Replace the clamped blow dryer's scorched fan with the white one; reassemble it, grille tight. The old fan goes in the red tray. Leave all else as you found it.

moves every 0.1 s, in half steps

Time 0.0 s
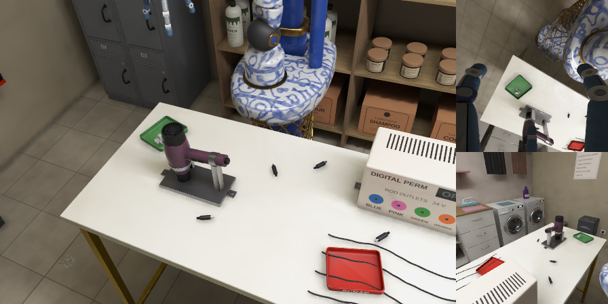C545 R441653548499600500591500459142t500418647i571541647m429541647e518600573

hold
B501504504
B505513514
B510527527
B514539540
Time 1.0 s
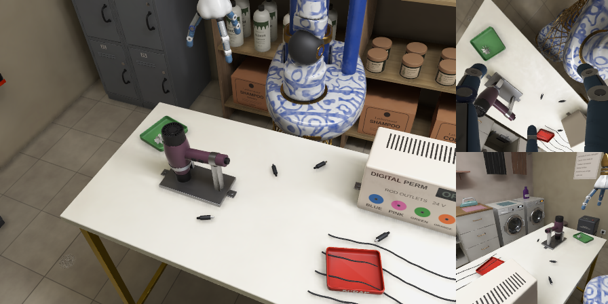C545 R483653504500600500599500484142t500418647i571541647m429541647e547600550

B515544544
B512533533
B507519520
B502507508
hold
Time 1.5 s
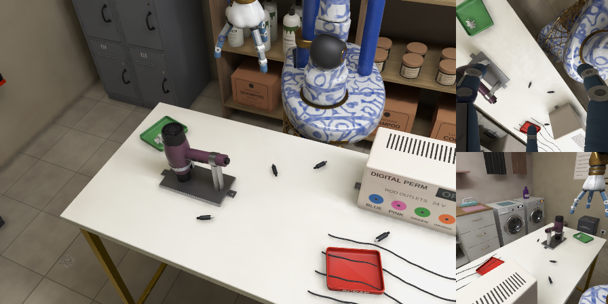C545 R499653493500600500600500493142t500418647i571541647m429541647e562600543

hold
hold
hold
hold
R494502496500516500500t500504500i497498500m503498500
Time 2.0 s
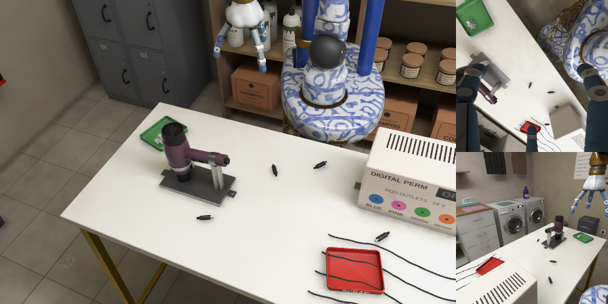C545 R499653493500600500600500491142t500418647i571541647m429541647e562600543

R486504490502538499500t500509500i492495500m508495500
R477506485502562499500t500512500i490494500m510494500
R472506481500582500500t500510500i491495500m509495500
R466508478500594500500t500508500i491495500m509495500
R464508477501596502500t500506500i491495500m509495500
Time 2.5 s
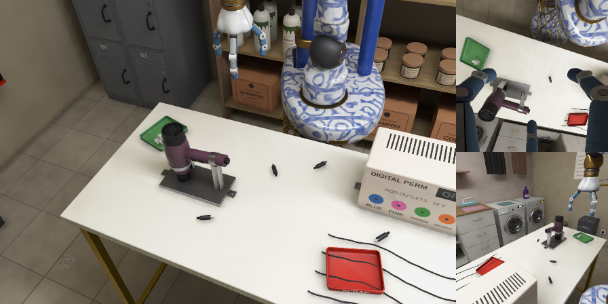C545 R493654489501600500577500436119t500432647i558534647m441534647e558599536

R466508476501596502500t500505500i491495500m509495500
R468508476501596502500t500506500i491495500m509495500
R466510476498596501500t500507500i491495500m509495500
R466510476498596501500t500507500i491495500m509495500
R466508478501596502500t500508500i497498500m504498500
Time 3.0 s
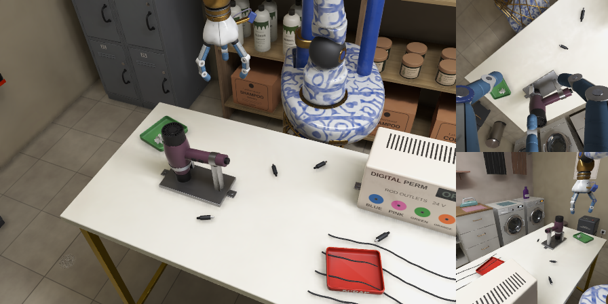C545 R483657482500600500490500401090t500443647i544525647m456525647e550600527

R466508478501596502500t500508500i496498500m504498500
R466508476500598500500t500504500i500500499m500500499
R466508478500598500500t500505500i487492498m513493498
R466510478501596502500t500501500i499499500m501499500
R466510478501596502500t500505500i494497500m506497500
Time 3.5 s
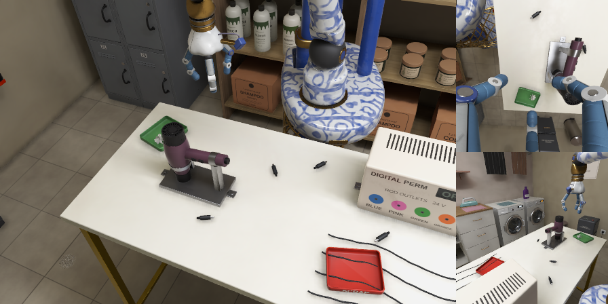C545 R474659476500600501416501447075t500450647i538522646m463522646e543603518

R468508476499596503500t500502500i505503501m495503501
R466508476499596503500
R466508478501596502500i504502500m496502500
R466508476500596500500
R466510476498596501500
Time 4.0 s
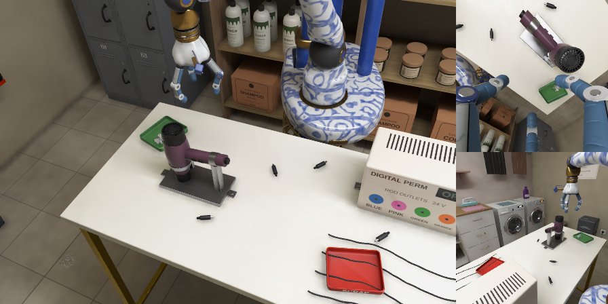C545 R465661469501600500406501533079t500452647i541524647m459524647e536607508

R466510478501598502500
R466508478501598502500
R466508476501596502500
R466508478501596502500
R466508478499596503500
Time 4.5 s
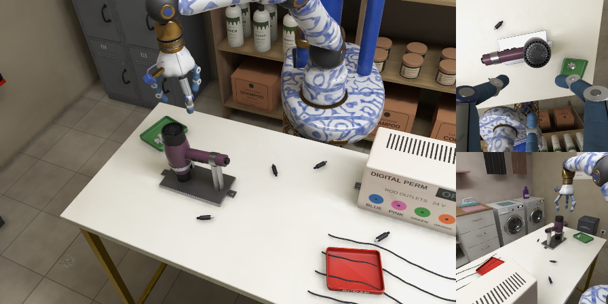C545 R456663463501600501467500595080t500452647i541524647m459524647e528615498

R466508476499596503500
R466510476501596502500
R466510478500594500500
R469508480500590500500
R475506484500572500500
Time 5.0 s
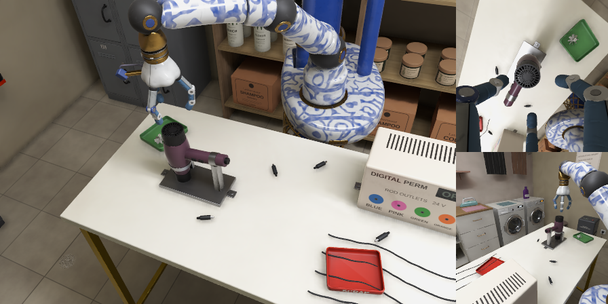C545 R447666457501600501550499587080t500452647i541524647m459524647e518625490

R482506487499550503500
R492502495499526503500
hold
hold
R500508500t500503500i498499500m502499500
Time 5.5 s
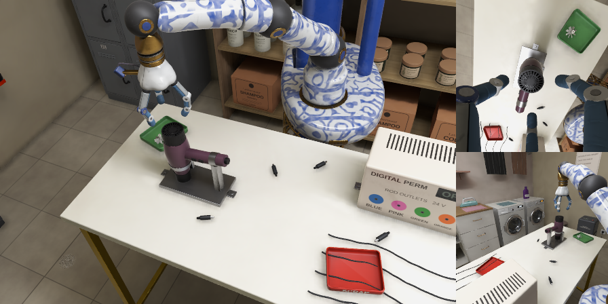C545 R445666456500600500564500577080t500452647i541524647m459524647e515628489

R502518499t500504499i495497499m505497499
R505532496t500515497i482490496m518490496
R505544496t500502500i499499500m501499500
R503546497i502501501m498501501
R504542499t500494501i507504502
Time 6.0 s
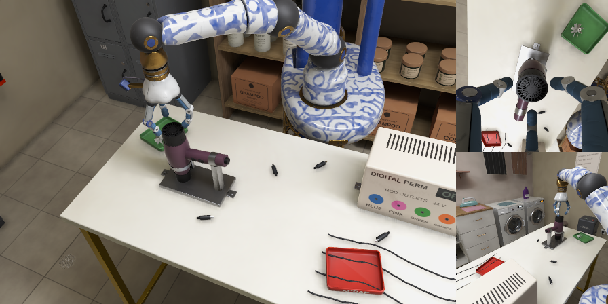C545 R446675455500600500564500577065t500459646i535520646m465520646e519627487

R502538499500500500500
R502534499
R500530500
R500522500
R500512500
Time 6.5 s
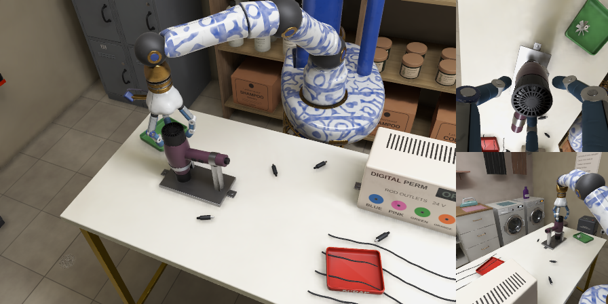C545 R446685455500600500564500577071t500456646i538522647m463522647e521627486

hold
hold
hold
Rt500505500i495497500m505497500
Rt500511500i490494500m510494500
Rt500512500i489494500m510494500
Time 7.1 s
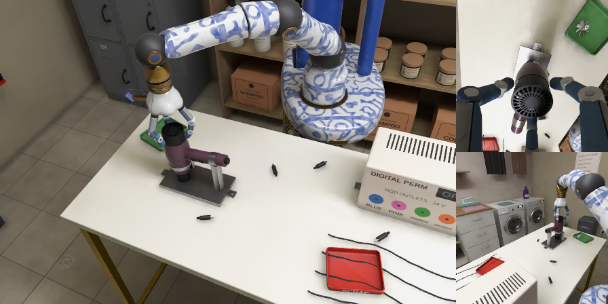C545 R446685455500600500564500577058t500463647i532518647m467519647e521627486

Rt500503499i495497499m505497499
Rt500511496i484491493m518490493
Rt500524489i469482482m534481482
Rt500532485i461478475m541476474
hold
Rt500530486
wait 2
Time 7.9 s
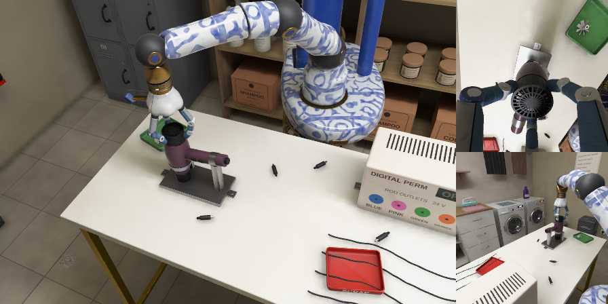C545 R446685455500600500563500577051t500467645i529516645m469518646e521627486

R500496500500474500500
R502496499500444500500
R502496499500416500500m542479474
R502496499500398500500
R503496501500392500500
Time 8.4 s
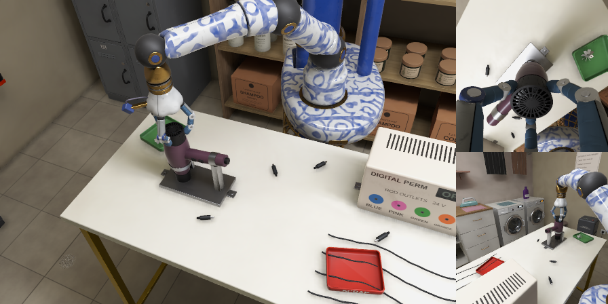C545 R446685454500600500512500599051t500467645i528516645m468517646e520625488

R503496501499392498500
R501496502499390498500
R501496502499390498500
R501496502500390500500
R501498502500390500500
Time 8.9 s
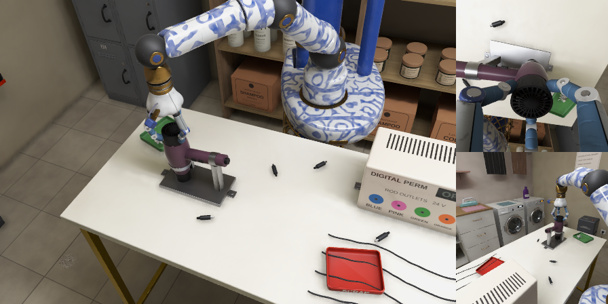C545 R447685454500600500422500562051t500467645i528516645m469517646e518624492

R500498504499392498500
R499496503499392498500
R499496503499390498500
R499498503499392498500
R497498503500392500500
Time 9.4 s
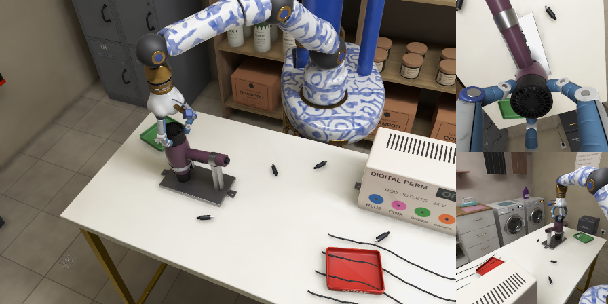C545 R447685454500600500406500467051t500467645i528516645m469517646e516623496

R497496503500390500500
R496496501499390498500m541480475
R496498501499392498500
R496498501500392500500
R497498499500390500500
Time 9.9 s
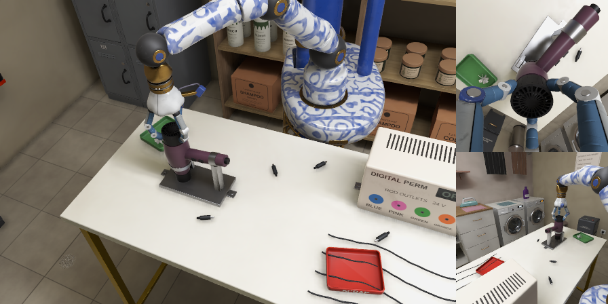C545 R447684455500600500468500405051t500467645i529515645m470517646e514622500

R497498499500390500500
R497498499497392499500i461481476m540478475
R497498499497392499500
R497498499500390500500
R499498496500390500500
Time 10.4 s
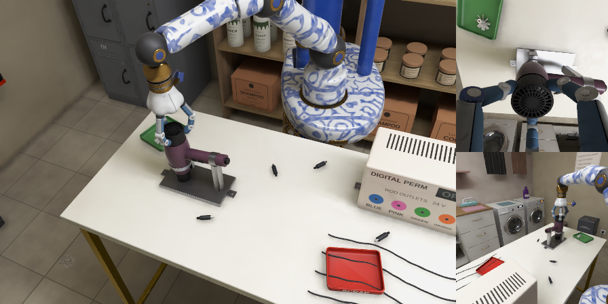C545 R447684455500600500571500430051t500467645i530515645m470518646e511622503

R499498496498390501500
R499496496498390501500
R499496498500394500500
R501498497499410498500t500529487i460481476
R501498497497430499500
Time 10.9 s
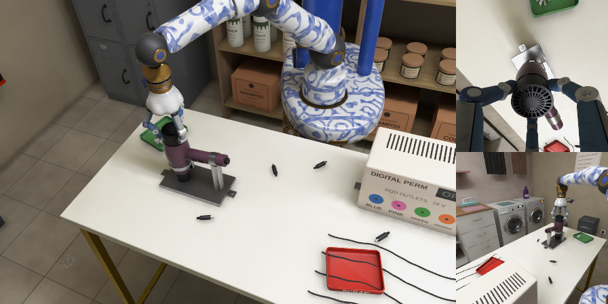C545 R446684455500600501598500518051t500467645i529516645m470518646e508623506

R501498497498460501500
R501498497500486500500
hold
hold
Rt500523491i468485484m532482484
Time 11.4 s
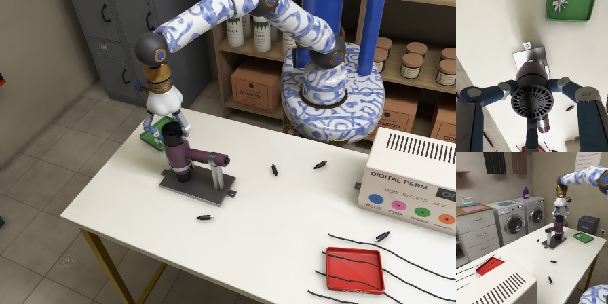C545 R446684455500600500593500536051t500467645i529516645m470518646e508623507

R501500497500506500500t500508498i488495497m512493497
R501500497500528500500t500499500i500500501m500500501
R501500497500554500500t500499500i501500500m499500500
R501502497500582500500t500498500i500501500m498500500
R502502499500602500500i500501499m498500499
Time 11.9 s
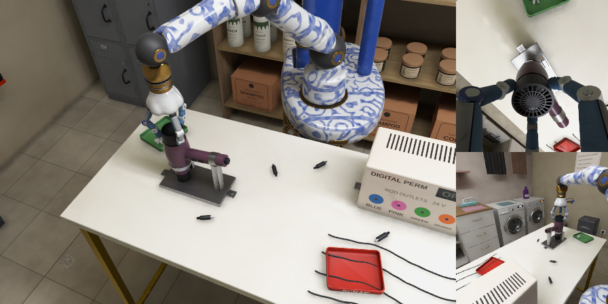C545 R446684455500600500600500491057t500464645i533516646m468519646e509623506

R502502499500610500500t500498500i500502500m497501500
R500500500500610500500t500498500m498501500
R500500500500610500500i500502500m499501500
R500500500500608500500i500500499
R500500500502608499500
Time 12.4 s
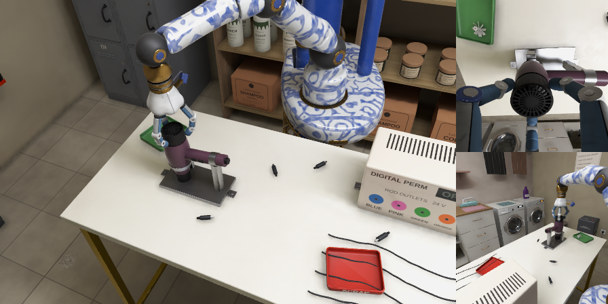C545 R447684455500600500544500410060t500462645i533518646m466520646e512622503

R500500500502608499500i501501500
R500500500500608500500
R500500500501610502500t500499501i502502501m499500500
R500500500502610499500t500498501
R500500500500608500500
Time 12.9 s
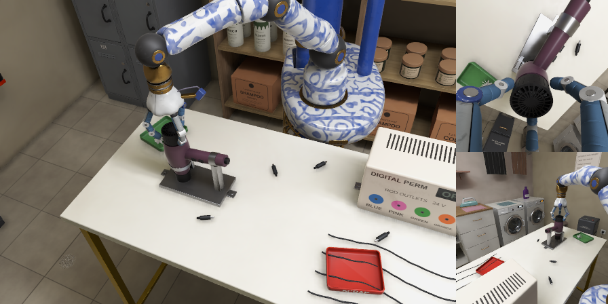C545 R447685454500600500447500415063t500461646i535520646m466520646e514622499

R498498501501608502500
R501498502500610500500t500499500
R500500500500610500500
R500500500500608500500
R500498500501608502500
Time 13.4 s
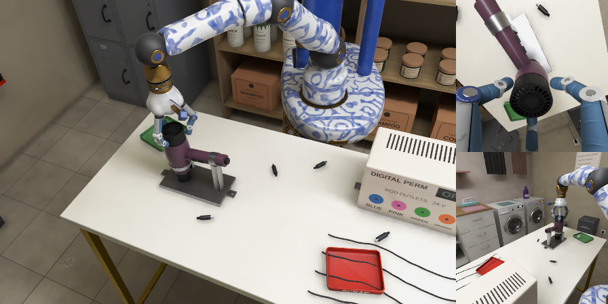C545 R446684455500600500401500490064t500460646i535520646m465520646e516623495

R500500500503608501500
R500500500500608500500
R500500500500610500500
R501500502500610500500
R500500500501608502500
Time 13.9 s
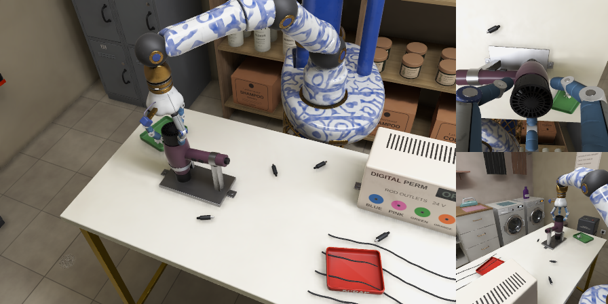C545 R447684455500600500447500585064t500460646i535520646m465520646e518624491

R500498500501608502500
R500498500500608500500
R500500500500608500500
R500500500501606502500
R501500502501592502500
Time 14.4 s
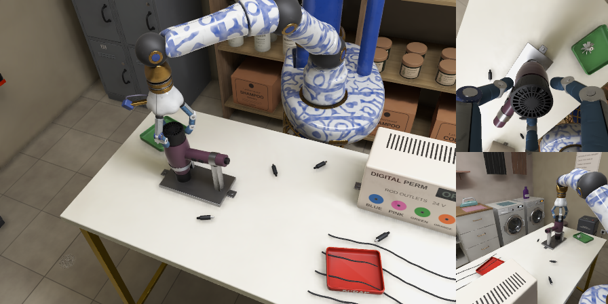C545 R447684454500600500542500591064t500460646i535520646m465520646e521626487

R500500500500570500500
R500500500500540500500
hold
hold
Rt500502500i498499500m502499500
Rt500508500i496498500m507496500
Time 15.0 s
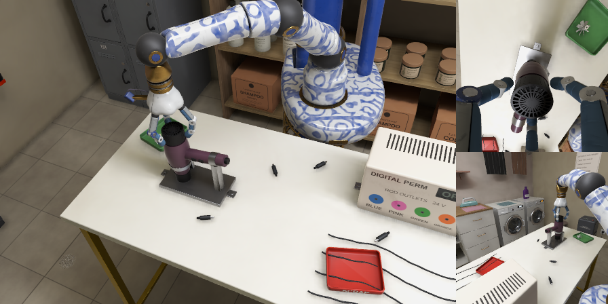C545 R447684455500600500563500578064t500460646i535520646m466520646e521626486

Rt500510500m508495500
Rt500504500i496498500m504498500
Rt500499500i496498500m499501500
Rt500507498i492495498m509495498
Rt500522492i476486490m526485489
Rt500534485i463479478m540477476
Rt500536482i460477474m542475472
hold
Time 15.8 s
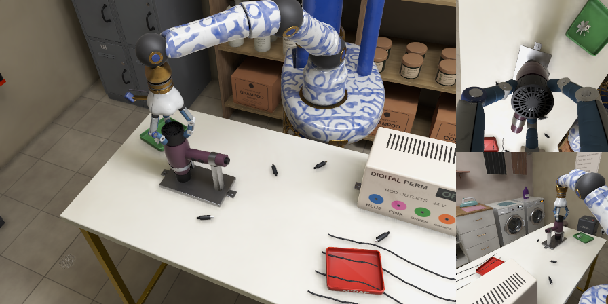C545 R447685454500600500563500578051t500468646i529517646m470517646e521626486

Rt500534483
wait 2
R501498502500474500500
R501498502500444500500
R501498502499418498500
R501498502499400498500
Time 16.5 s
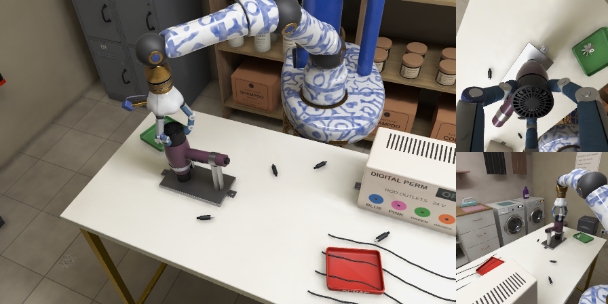C545 R447685454500600500531500595051t500468646i529517646m470517646e520626488

R501498502500392500500
R501498502500390500500
R499498503500390500500
R499498503500390500500
R499498503500390500500
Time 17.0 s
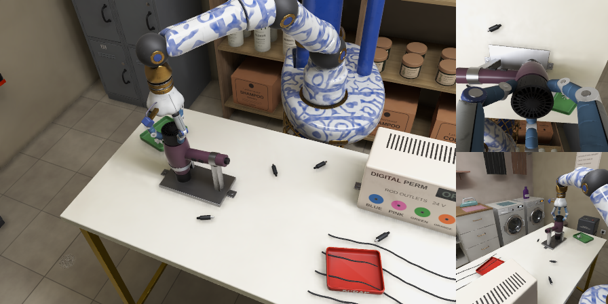C545 R447684454500600500428500570051t500467646i529517646m469517646e519624491

R499498503499390498500
R499498503499392498500
R498498501500392500500
R496498501500390500500
R496498501499390498500
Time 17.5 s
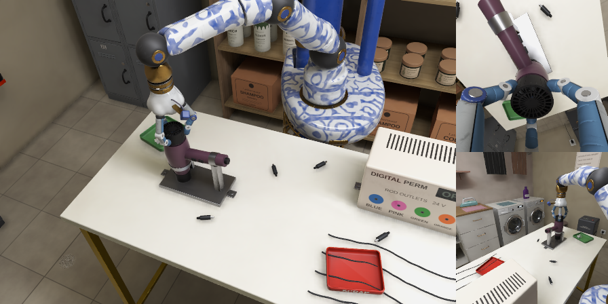C545 R447684454500600500401500486051t500467646i529517646m469517646e516623495

R496498501499390498500
R496498501500390500500
R497498499498390501500
R497498499497390499500
R497498499500392500500
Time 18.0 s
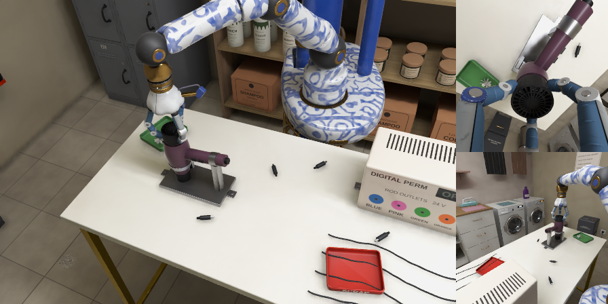C545 R447684455500600500469500405051t500467646i529516646m470517646e514622499

R497498499500392500500
R497496499500392500500
R497496499499390498500
R499496496497390499500
R499496496498390501500
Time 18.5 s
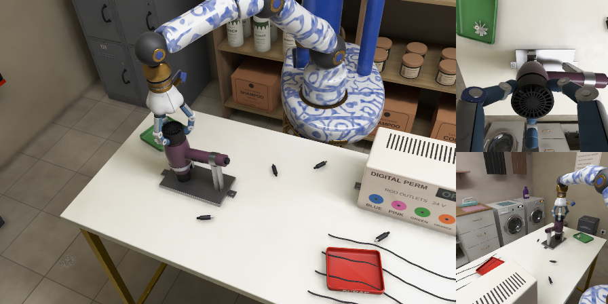C545 R447684455500600500564500423051t500467646i530516646m470517646e512622503

R499496498498390501500
R499496498500390500500
R499496498500392500500
R501496497500394500500
R501496497497408499500
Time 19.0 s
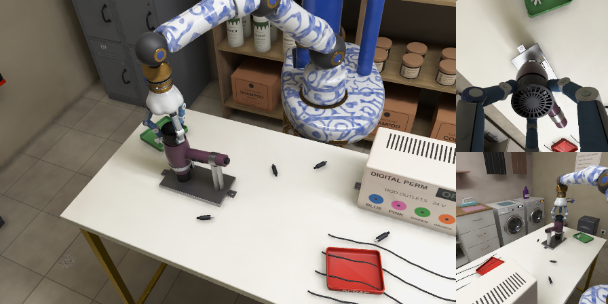C545 R446684455500600501600500503051t500468646i529517646m470517646e509622506

R501496497497430499500i460478474
R501494497500460500500
R501492497
R502490499
R502488499
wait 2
R502494499
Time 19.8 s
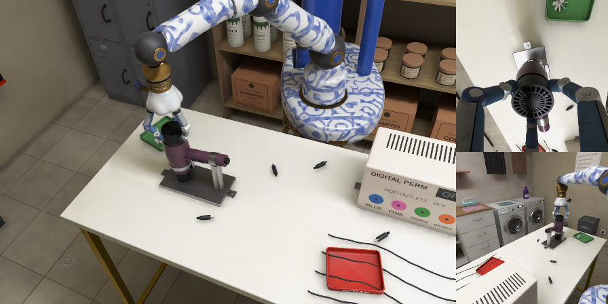C545 R446684455500600500593500536051t500468646i529517646m470517646e508623507

R502498499t500526489i468483483m533480482
R502500499t500509497i488494496m512493496
Rt500499500i500500501m500500501
Rt500499500i501500500m499500500
Rt500499500i501501500m499501500
Rt500499500i501501500m498501500
Rt500496500i503502500m497502500
Rt500495500i503503500m497502500
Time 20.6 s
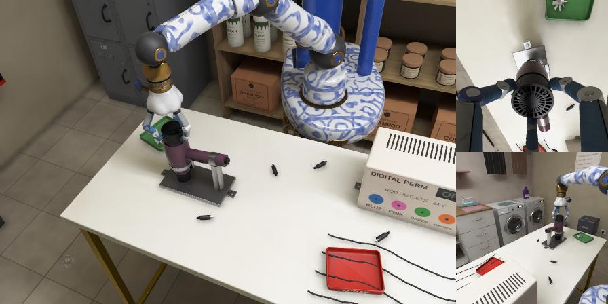C545 R447684455500600500593500536060t500463646i533519646m466519647e508623507

Ri503502500m498501500
Ri501501500
R500498500500504500500
R500498500500524500500
R500500500500550500500
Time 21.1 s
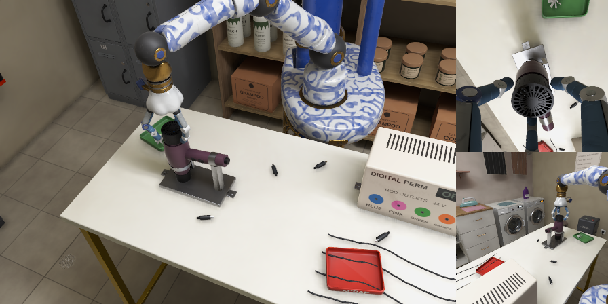C545 R447684455500600500597500524065t500460646i535520646m465520647e508623507

R500500500500574500500
R500500500500592500500
R500500500500600500500
R500500500502600499500
R500498500502600499500
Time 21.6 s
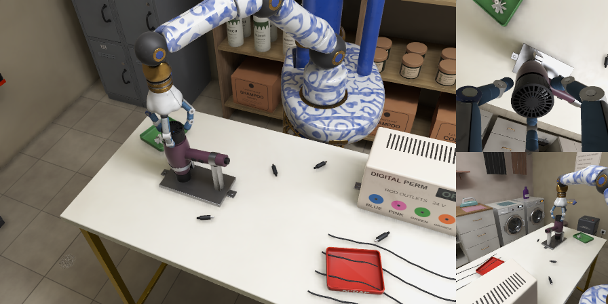C545 R447684455500600500581500442065t500460646i535520646m465520647e510622504

R500500500500600500500
R500500500501600502500
R500500500503600501500
R500498500502600499500
R500500500500600500500
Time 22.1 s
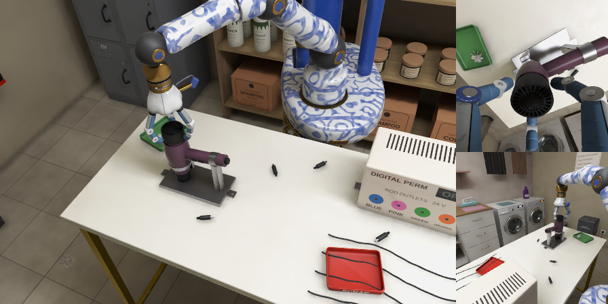C545 R446684455500600500501500400065t500460646i535520646m465520647e513622501

R500500500500600500500
R500500500500600500500
R500500500500600500500
R500498500500600500500
R500498500501600502500
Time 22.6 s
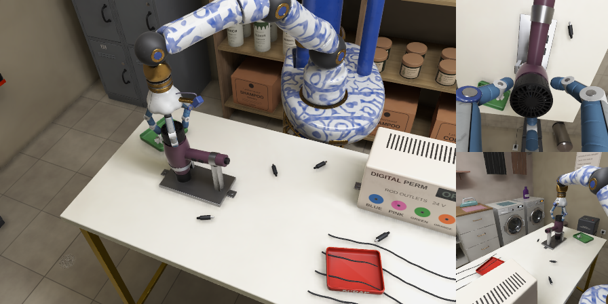C545 R446684454500600500420500440065t500460646i535520646m465520647e515622498

R500500500503600501500
R501500502500600500500
R500500500500600500500
R500498500500600500500
R500500500500598500500
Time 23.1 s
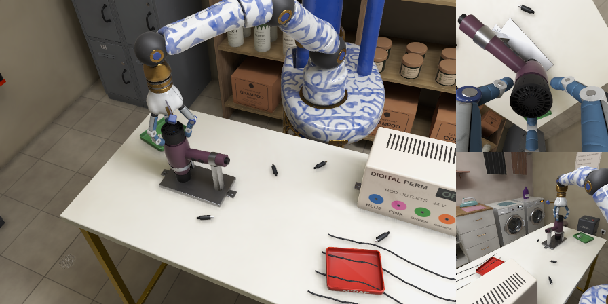C545 R446684455500600500404500528065t500460646i535520646m465520647e517623494

R500500500500584500500
R500500500501564502500
R500500500501536502500
R501498502500512500500
hold
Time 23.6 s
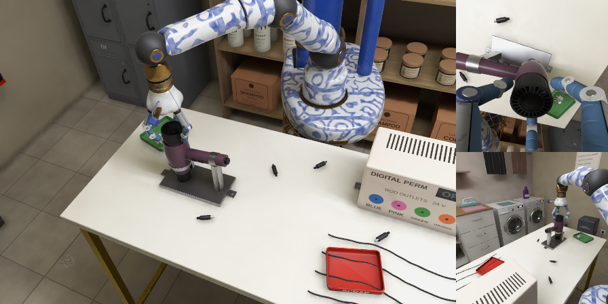C545 R447684455500600500422500563065t500460646i535520646m465520647e518624492

R500500500500500500500t500502500i498499500m502499500
Rt500508500i493496500m504498500
Rt500510500i491495500
Rt500504500i496497500m504498500
Rt500500501i500499500m501500500
Rt500513496i484490494m517490494
Rt500527489i468481483m532481484
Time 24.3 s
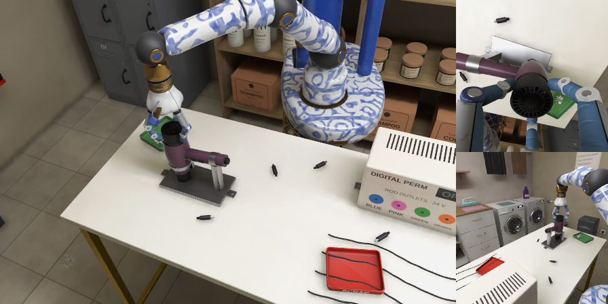C545 R447684455500600500422500563055t500465647i530517647m469518647e518624492

Rt500536482i458476472m541476473
hold
Ri460477473m540476474
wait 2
R499498503500474500500
R499498503500444500500
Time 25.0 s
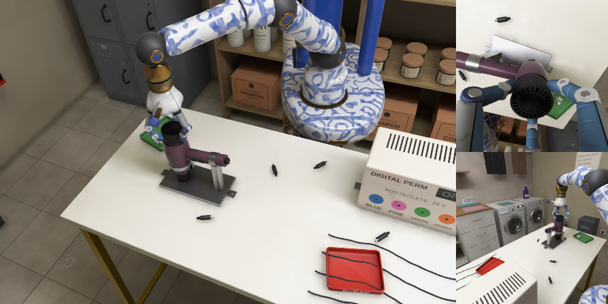C545 R447684454500600500421500561051t500467646i528517646m470518646e518623492

R499498503500418500500
R498496501499400498500
R498496501499392498500
R499496503500390500500
R499496503500390500500
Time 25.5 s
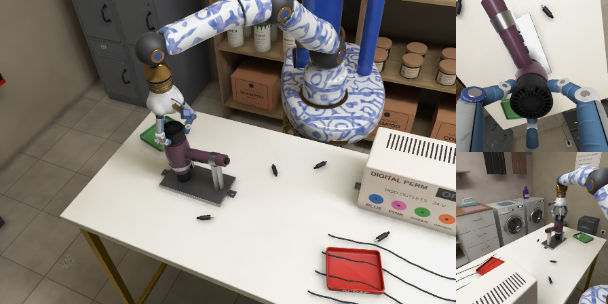C545 R447684454500600500402500482051t500466646i528517646m470518646e516623496

R498496501499390498500
R498496501499390498500
R498496501498394501500
R498496501498408501500
R498496501499428498500m539475474
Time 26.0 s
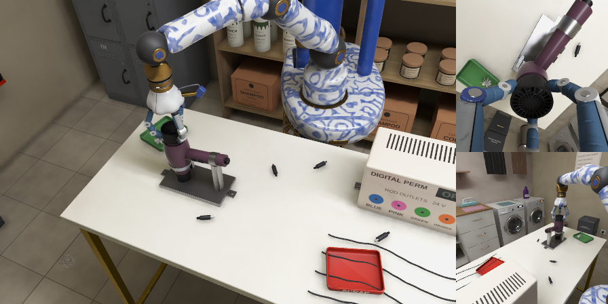C545 R447683455500600500467500406051t500467646i528517646m470518646e514622500

R497496499500460500500
R497496499500486500500
R500494500
R500494500
hold
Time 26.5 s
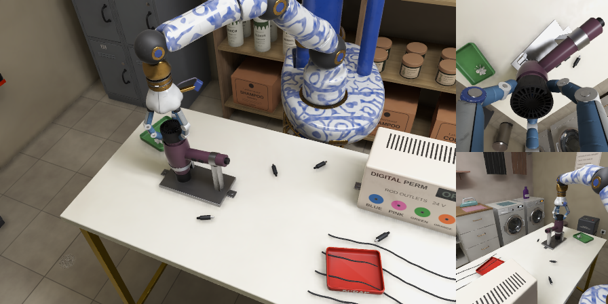C545 R447682455500600500485500401051t500467646i528517646m470518646e514622500

hold
hold
R500490500
R500476500
R501460504500502500500
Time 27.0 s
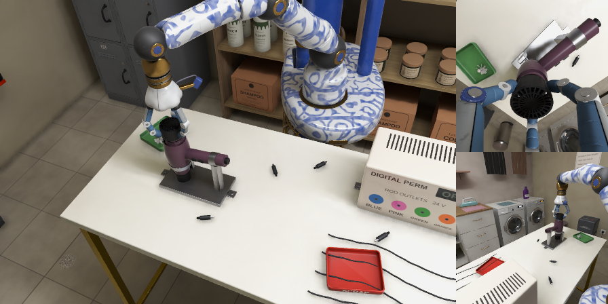C545 R447680455500600500484500401051t500467646i528517646m470518646e513622500

R504450511500506500500
R513460534500518500500
R521480552500528500500
R526490563500534500500
R526498565502534499500
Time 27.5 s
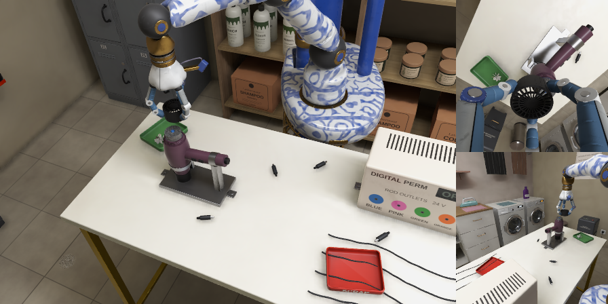C545 R450672465499600500466499406051t500467646i528517646m470518646e520615506

R526506563502534499500
R526514563500534500500i461475473m539474474
R524534559500534500500
R522556554502532499500
R516580539502528499500
